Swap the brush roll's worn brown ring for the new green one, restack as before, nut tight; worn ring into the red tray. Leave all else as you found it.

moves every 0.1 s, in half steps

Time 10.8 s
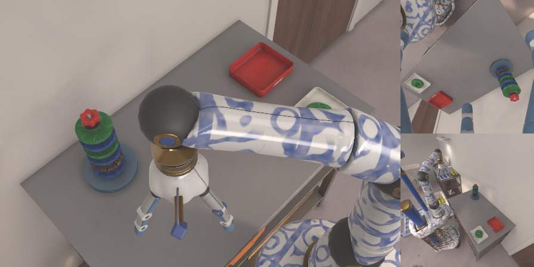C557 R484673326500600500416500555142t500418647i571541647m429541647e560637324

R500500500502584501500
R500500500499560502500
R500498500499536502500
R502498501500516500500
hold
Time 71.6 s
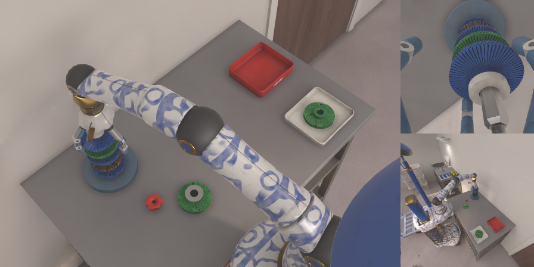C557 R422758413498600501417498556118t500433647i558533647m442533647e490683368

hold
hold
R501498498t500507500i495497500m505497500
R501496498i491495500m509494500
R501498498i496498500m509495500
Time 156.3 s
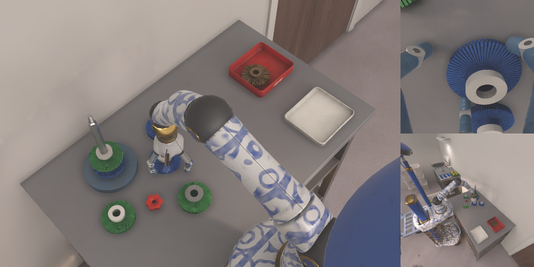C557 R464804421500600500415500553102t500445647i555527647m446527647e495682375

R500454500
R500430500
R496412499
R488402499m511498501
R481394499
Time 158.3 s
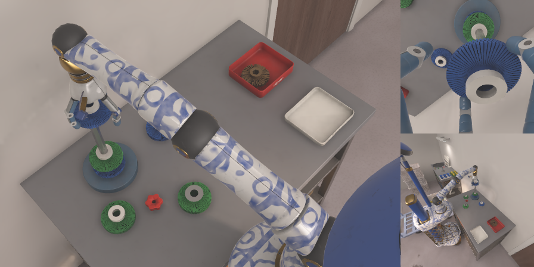C557 R423730414500600500414500550102t500445647i555527647m446527647e487684367

R487502498
hold
hold
hold
R500500500
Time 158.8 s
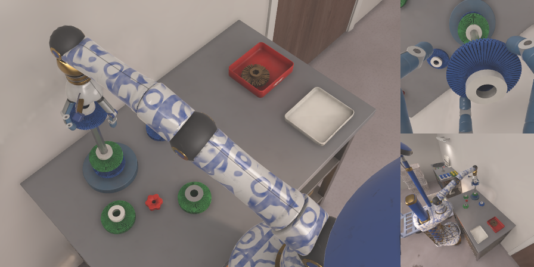C557 R421730414498600500413498550102t500445647i555527647m446527647e487685367

R500504500
R499508502
R499516502500502497500
R499524502
R499528502
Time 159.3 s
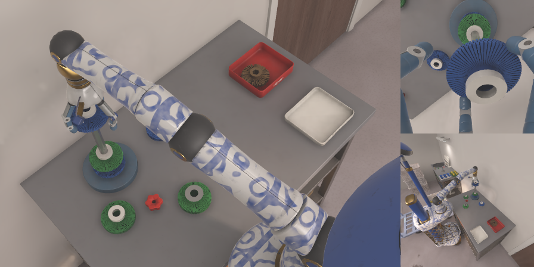C557 R421735414500600500414500551102t500445647i555527647m446527647e486687368

R501524498
R501520498
R500518500
R500516500
R500514500
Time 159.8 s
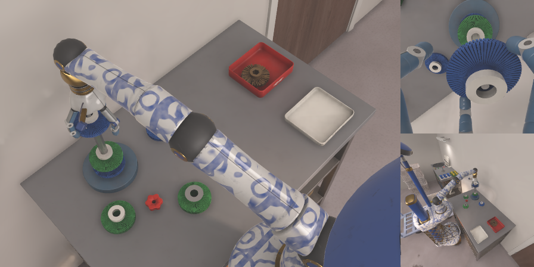C557 R421740414500600500414500551102t500445647i555527647m446527647e486684366

R500508500
R500506500
hold
hold
hold
R501506498
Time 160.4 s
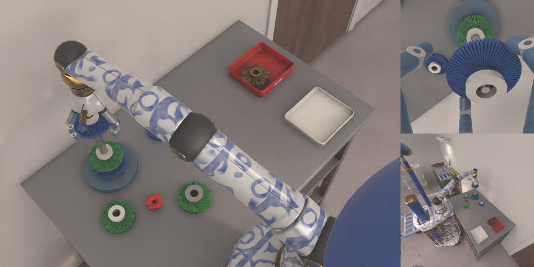C557 R421742414500600500414500551102t500445647i555527647m446527647e486684366

R501516498
R500524500502500504500
R500530500506500509500
R503532500511500518500e522436464
R504530498517498527500e532422457
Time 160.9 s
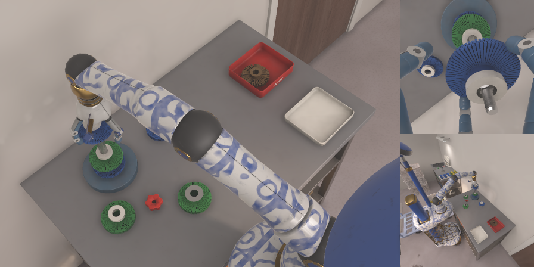C557 R421749414493600504414492551101t500445647i555527647m446526647e489677362

R505528496519498531500
R505528496519500531500
R502530497517500530500
R502532497516500529500
R501542498513500522500
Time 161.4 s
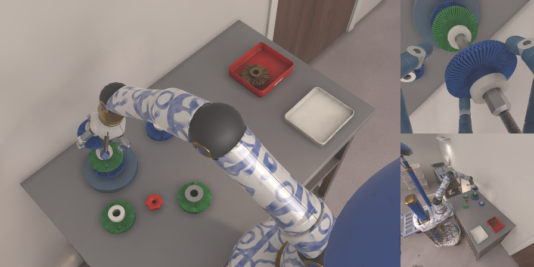C557 R421758414464591521422458546101t500445647i554527647m446527647e498663356

R502552501509500514500
R502562501
R502568501
R500566503
R499560502
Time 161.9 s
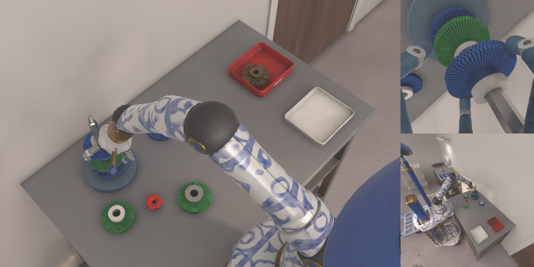C557 R421773415461589523423454545101t500445647i555527647m446527647e496667360

R500544503m511498500
R502528501
R500514500
R500510500
hold
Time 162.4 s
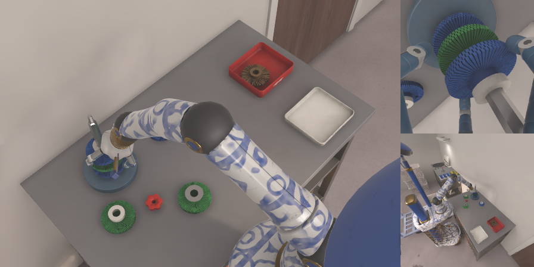C557 R421781415460589523423454545101t500445647i555527647m447526647e494671363

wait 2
Ri489497500
Rt500497500i493500501m506500501
Rt500490500i500504500m499504500
Rt500487500i504506500m494507500
Rt500489499i504507499m494508499
Ri504506499m494506499
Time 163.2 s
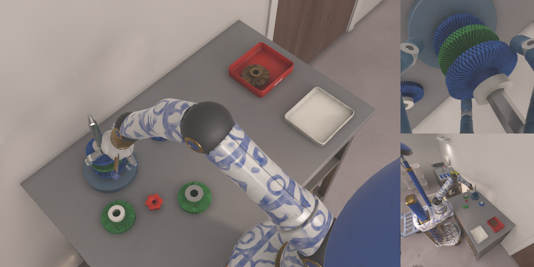C557 R421781415460589523423454545114t500435647i558531647m444531647e494671363

Ri502503499m498503499
Rm499500500
hold
hold
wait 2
R506494495
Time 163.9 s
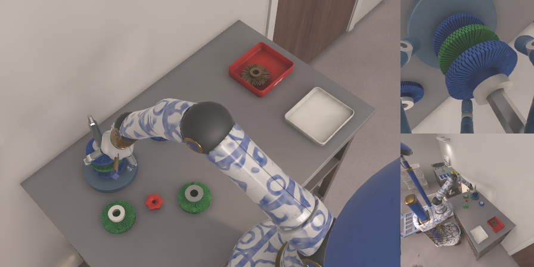C557 R421781415460589523423454545123t500431646i560535646m440534647e494671363

R517488490
R533476482
R547468473
R555462466
R557462460498500499500
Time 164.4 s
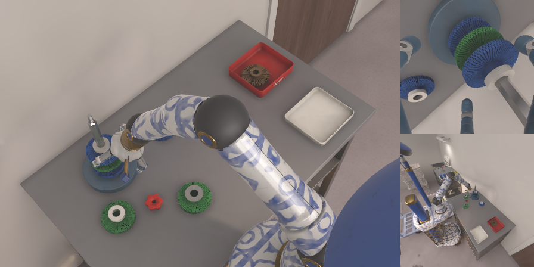C557 R431774409460589524424453545123t500431646i560535646m440534647e501662359

R547474453495500494500
R529494444491500486500
R507520433487502478500
R489540424484502471500
R478550419481502469500
